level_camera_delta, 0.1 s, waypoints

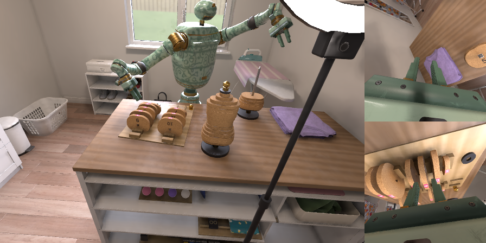R -248 506 1060, 50 86 -10, 16 2 99, 30. L 579 157 1106, 23 70 -68, -41 70 58, 29. Base. Camera 1443, 2 53 85, 100 -5 0

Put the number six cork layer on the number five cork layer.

R497511499500501501500 L501501500500500500500 B500500500
